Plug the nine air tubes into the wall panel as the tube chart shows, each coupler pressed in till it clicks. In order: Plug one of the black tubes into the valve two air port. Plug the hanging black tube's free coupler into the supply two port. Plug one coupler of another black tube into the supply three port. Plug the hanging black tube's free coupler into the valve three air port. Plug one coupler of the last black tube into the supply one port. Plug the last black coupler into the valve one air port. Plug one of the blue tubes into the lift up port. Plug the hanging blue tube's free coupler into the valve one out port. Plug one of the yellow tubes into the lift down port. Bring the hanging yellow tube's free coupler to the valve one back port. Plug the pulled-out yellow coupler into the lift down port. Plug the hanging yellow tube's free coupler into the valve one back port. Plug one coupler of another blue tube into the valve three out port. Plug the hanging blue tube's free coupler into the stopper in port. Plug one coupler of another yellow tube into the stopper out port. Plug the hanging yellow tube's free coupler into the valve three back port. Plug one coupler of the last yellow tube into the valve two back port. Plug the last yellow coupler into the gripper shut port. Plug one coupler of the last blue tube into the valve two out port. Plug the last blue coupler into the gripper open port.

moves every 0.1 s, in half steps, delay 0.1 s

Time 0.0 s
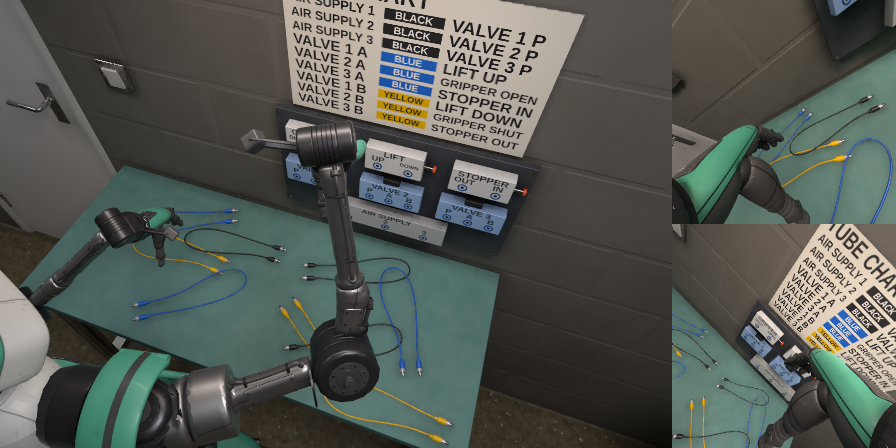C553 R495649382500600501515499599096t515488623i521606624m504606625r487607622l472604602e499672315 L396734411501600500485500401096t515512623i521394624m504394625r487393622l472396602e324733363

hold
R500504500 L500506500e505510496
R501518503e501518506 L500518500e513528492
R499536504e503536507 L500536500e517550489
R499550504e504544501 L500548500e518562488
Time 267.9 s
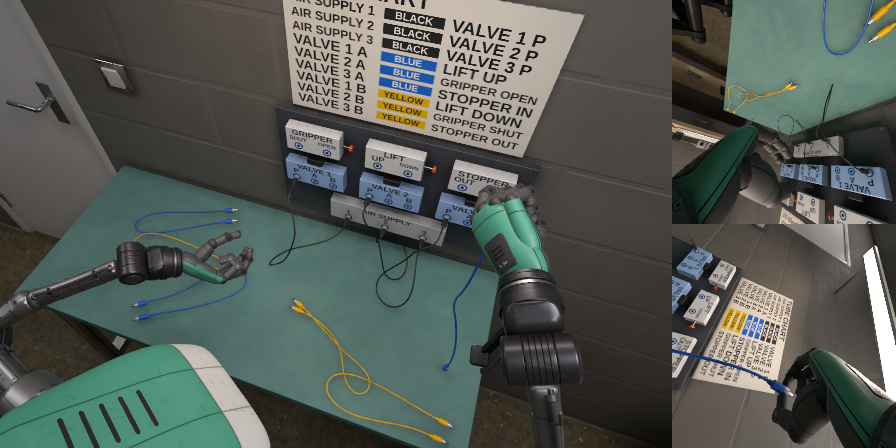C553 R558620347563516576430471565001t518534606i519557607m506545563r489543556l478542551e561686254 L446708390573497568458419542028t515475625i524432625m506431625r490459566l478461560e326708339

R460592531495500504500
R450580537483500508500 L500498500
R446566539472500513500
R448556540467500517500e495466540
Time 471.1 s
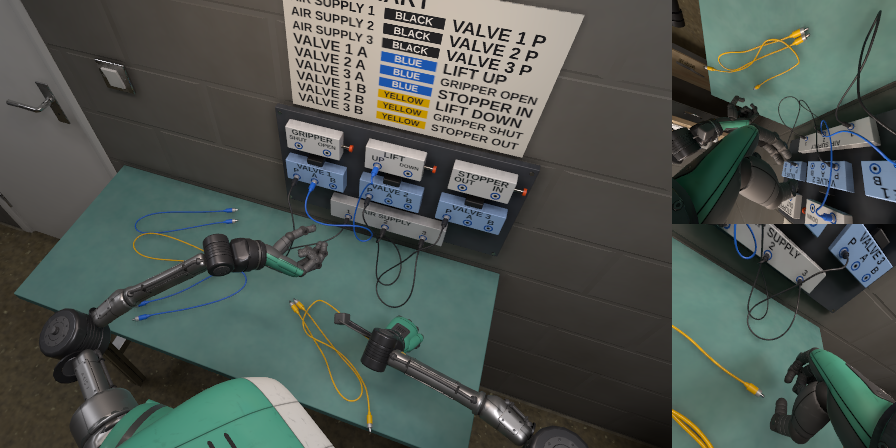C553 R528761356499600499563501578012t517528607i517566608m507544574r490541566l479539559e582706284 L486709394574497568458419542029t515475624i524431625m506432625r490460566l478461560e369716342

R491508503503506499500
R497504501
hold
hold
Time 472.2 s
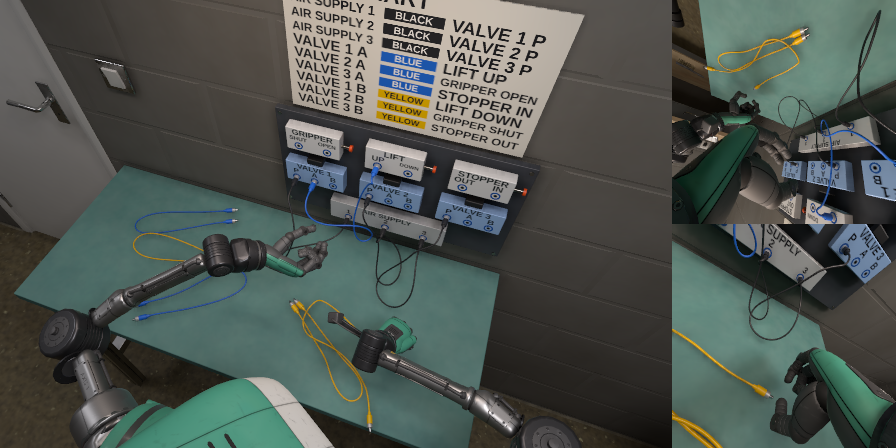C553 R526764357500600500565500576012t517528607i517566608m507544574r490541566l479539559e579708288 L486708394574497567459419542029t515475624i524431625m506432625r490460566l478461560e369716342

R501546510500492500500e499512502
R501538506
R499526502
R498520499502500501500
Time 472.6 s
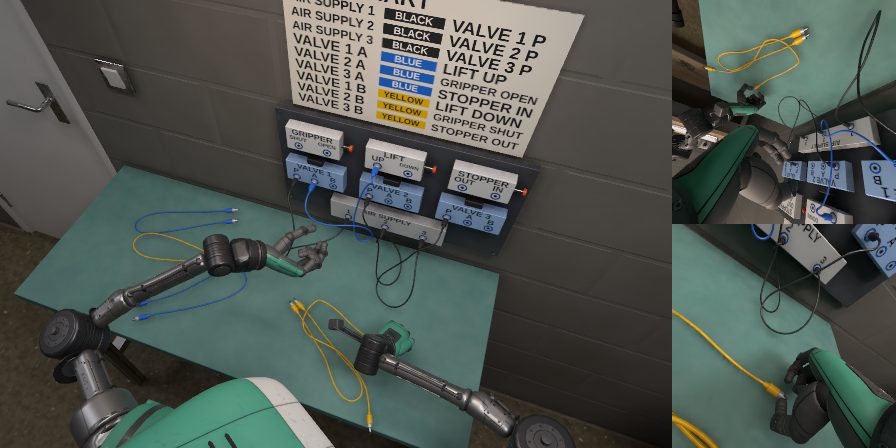C553 R526774359500600499562501579012t517528607i517566608m507544574r490541566l479539559e579711289 L486708394574497568459419542029t515475624i524431625m506432625r490460566l478461560e369716342

R500518500
hold
hold
Ri500501501
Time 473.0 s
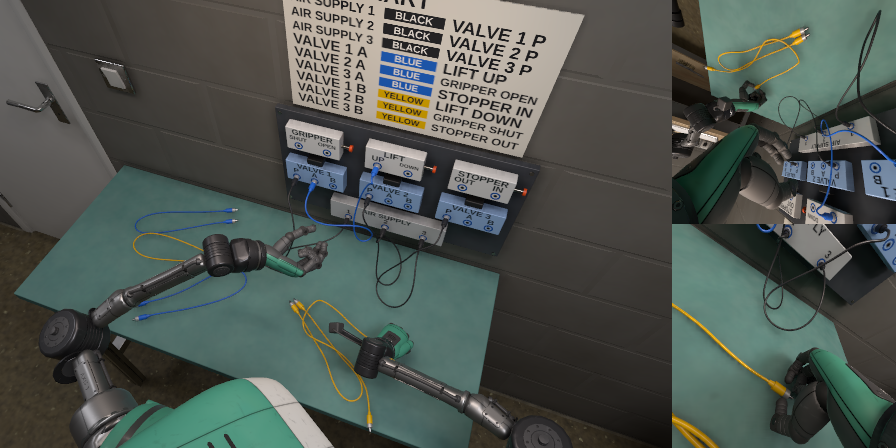C553 R526777359500600500561500579012t517528606i518566607m507544574r490541566l479539559e579713289 L486708394574497567459419542029t515475624i524431625m506432625r490460566l478461560e369716342

Rt501500500
Rt501502500i500498501
Rt500505500i500496501
Rt500505500
R499504497i500496501
Ri500496501
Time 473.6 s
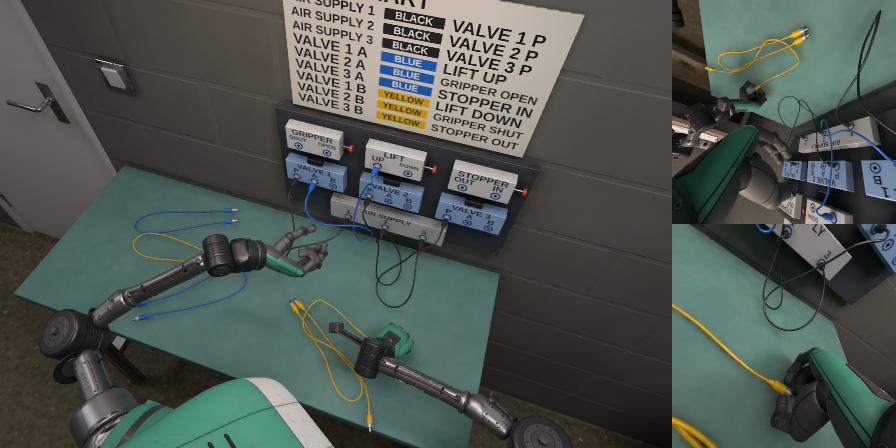C553 R526777360500600500562500579007t517531606i518563607m507544574r490541566l479539559e579713289 L486708394574497567459419542029t515475624i524431625m506432625r490460566l478461560e369716342

Rt500501500i500496501
Rt500502500i500495500
R498502499t500503500
Rt500500499i500499499
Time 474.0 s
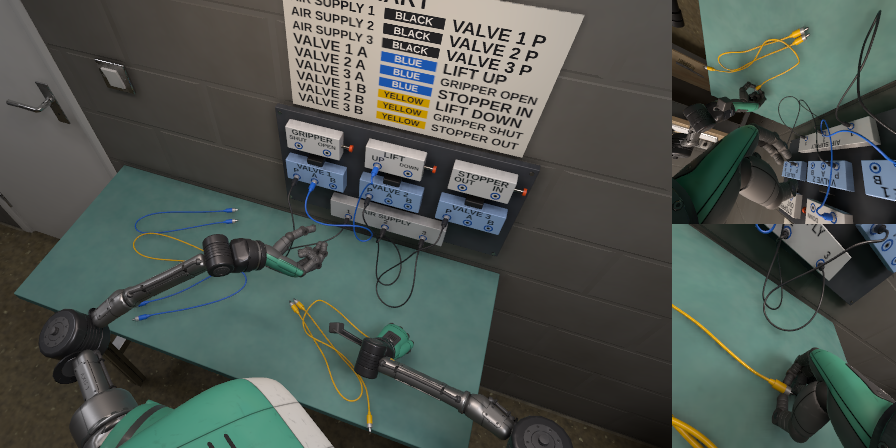C553 R526777360500600500562500579003t517533607i518559608m507544574r490541566l479539559e579713289 L486708394574497567459419542029t515475624i524431625m506432625r490460566l478461560e369716342

Rt501504497i501496498m500500498r500500498l500501499
Rt501508495i501493496m500500497r500500497l501500497
R499502497m500500497l501500497
Rt501508497i501492497m500500497r500500497l501501497
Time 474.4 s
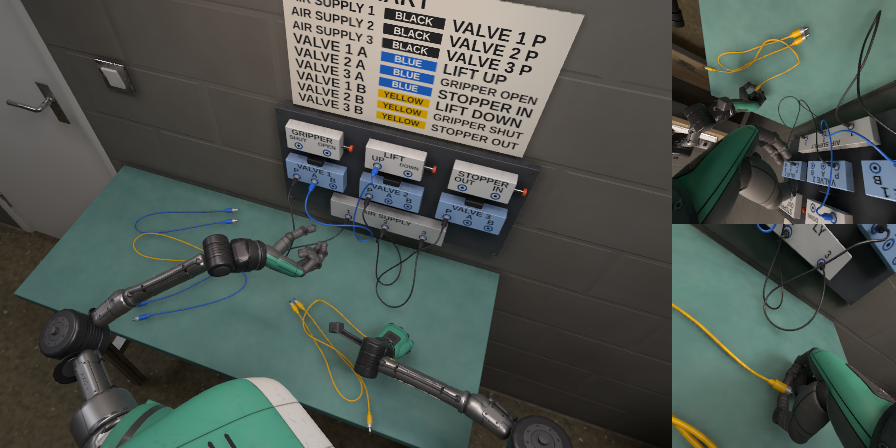C553 R526777359500600500562500579001t518534606i519558607m507544573r490541565l479539559e579713289 L486708394574497567459419542029t515475624i524431625m506432625r490460566l478461560e369716342

Rm500500497r500500497l501500497
R500500500m500500497l500500498 L498500496
R500498500m500500497r500500497l500500498 L487500480
R500490500 L475500462
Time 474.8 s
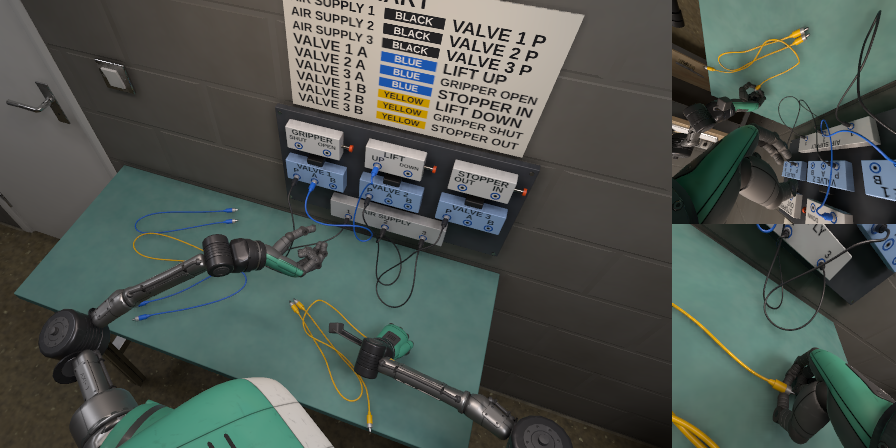C553 R526777359500600500561500579000t518535606i519557607m507544569r490540561l479539554e579713289 L485708394574497567459419542029t515475624i524431625m506432625r490460566l478461560e369716342

R498476499t501508496m500500497r500501497l500501498 L466498447
R498460499 L461496439
R500440500m500500497r500501498 L462498442
R502424501499498497500l500501499e505462496 L467498452
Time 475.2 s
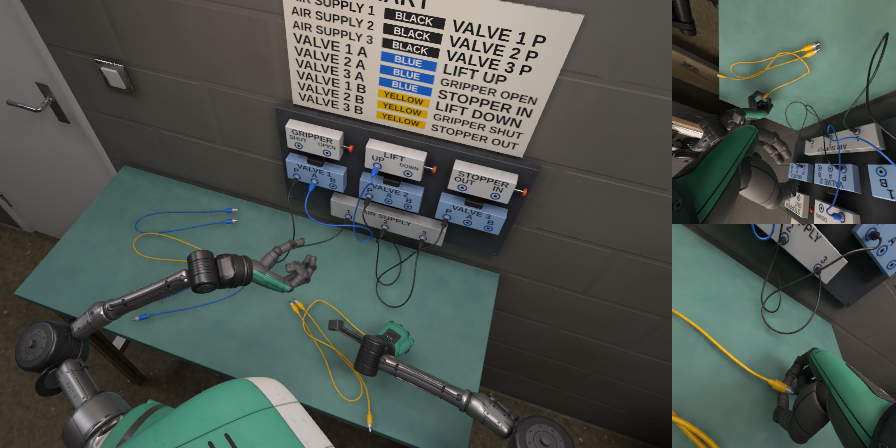C553 R526772359500600500562500579000t518535606i519557607m507544566r490541558l479540552e579711289 L479708383574497568459419542029t515475624i524431625m506432625r490460566l478461560e360714334

R502412501502492489500e500454500 L483500472
R502406501506486480500i502492496m500501499r499501499l500501499e497452501
R502400501506482476500e496450499 L500500500
R504396501506482473500e494450498
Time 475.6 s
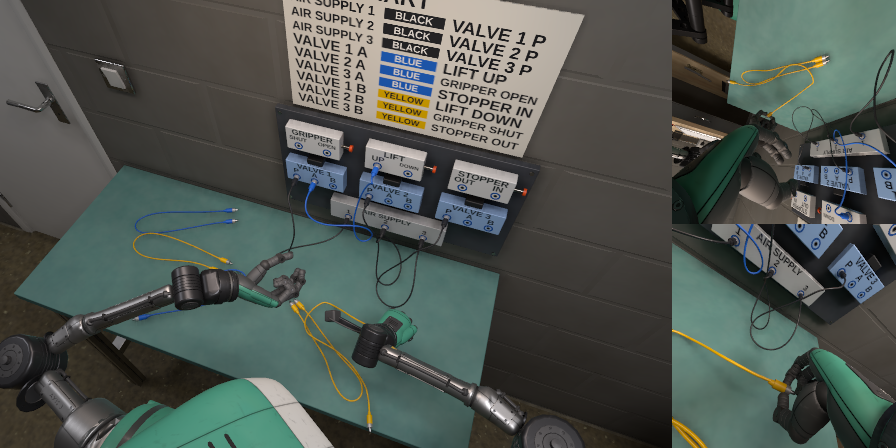C553 R527754359507600502557494582000t518535606i519557607m507544564r490542557l478541551e579702288 L474708377574497568459419542029t515475624i524431625m506432625r490460566l478461560e355711328

R504394501506482473500e492452497
R506394502506482473500e493448493
R511396502508480474500
R519398503508480474500
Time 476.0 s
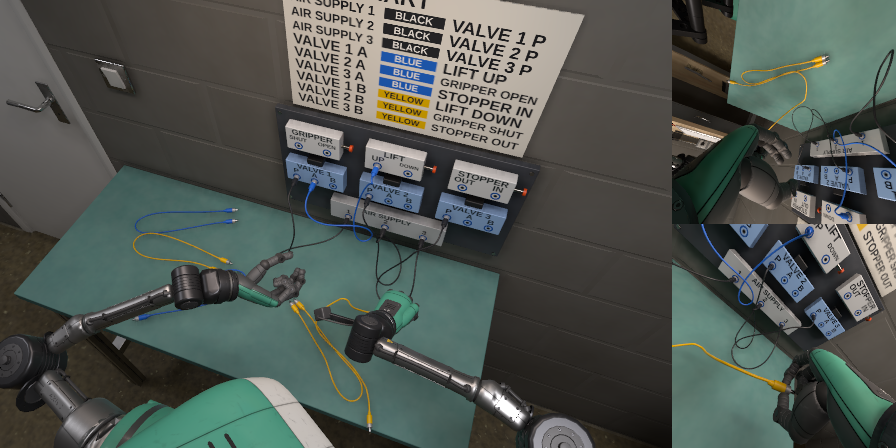C553 R528731360526596509543480588000t517535605i520557607m507545563r490542556l478542551e578691287 L474708377574497568459419542029t515475624i524431625m506432625r490460566l478461560e355711328

R529400500508482474500
R537404491508482474500e514470457
R544410483508480474500e520476444
R553414477508480474500e523486436
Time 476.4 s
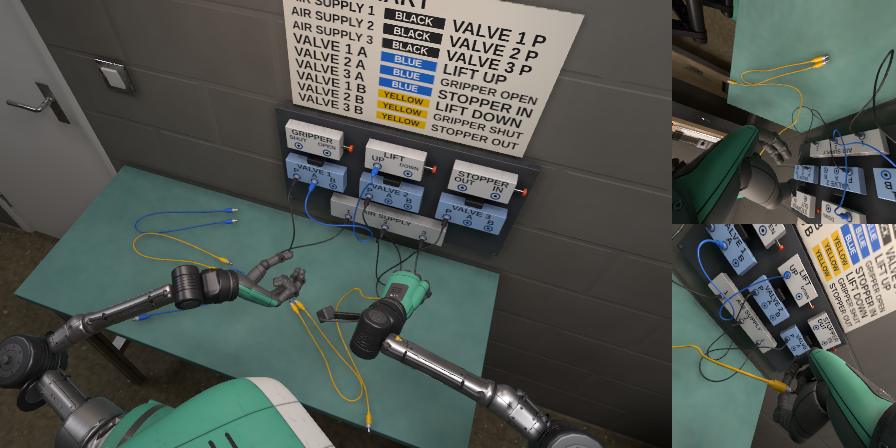C553 R535710360542589519525469592000t517535605i520557607m507545563r490542556l478542551e579684281 L474708377574497567459419542029t515475624i524431625m506432625r490460566l478461560e355711328

R554416476508482474500e528496432
R554414476508482474500e524500434
R554416476508482474500
R554416476508480474500
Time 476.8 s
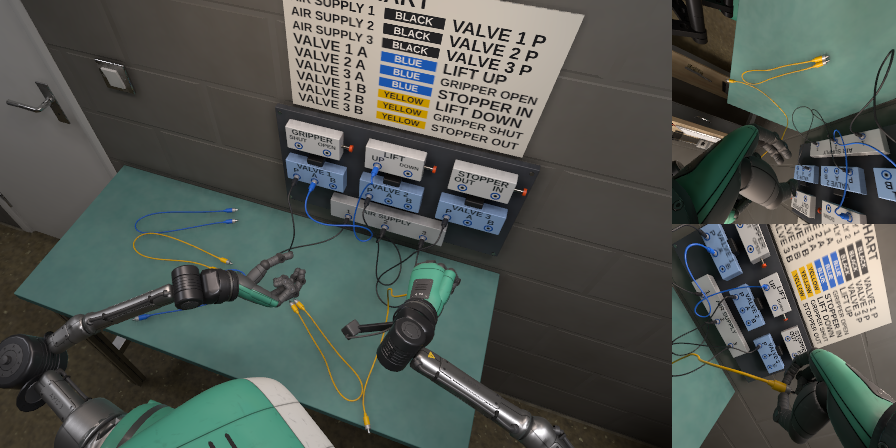C553 R547691355555578530505461592000t517535605i520557607m507545563r490542556l478542551e584682267 L474708377574497567459419542029t515475624i524431625m506432625r490460566l478461560e355711328

R552414475508480474500
R549412477508480474500
R537406484508482474500
R527402489508482474500e496488476
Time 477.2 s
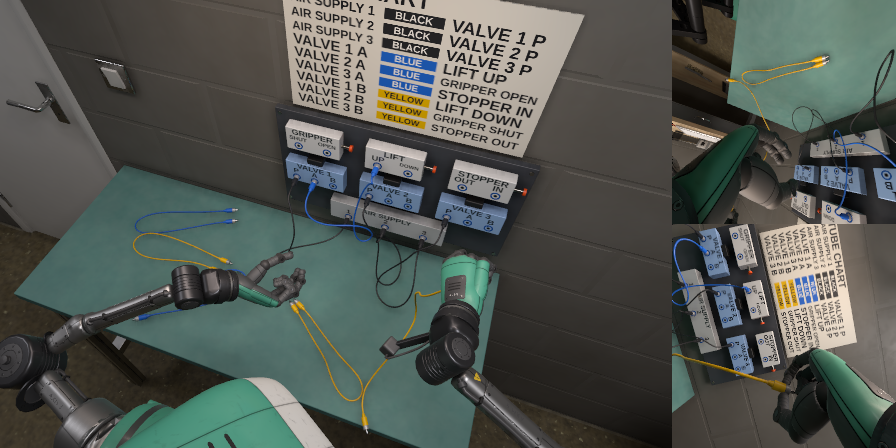C553 R558672350564564543483457589000t517535605i520557607m507545563r490542556l478542551e588685254 L474709377574497567459419542029t515475624i524431625m506432625r490460566l478461560e355711328

R517398492508480474500
R514396493508480474500
R514398493508480474500t502507497i500492495r500501499
R515398491509482472500
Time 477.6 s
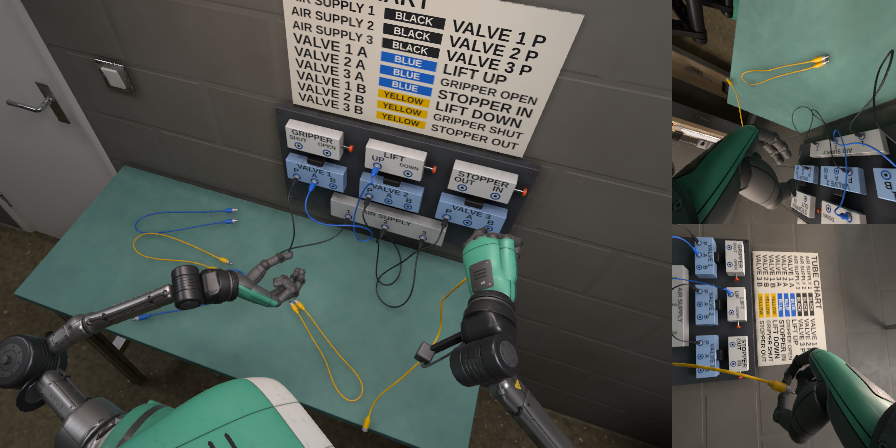C553 R563649349568548555463458583000t517535605i520557607m507545563r490542556l478542551e587682251 L474708377574497568459419542029t515475624i524431625m506432625r490460566l478461560e355711328

R515396491509482472500
R514396493508480474500e491478503
R514396493508480474500e488474504
R515400491509482475500e486474510
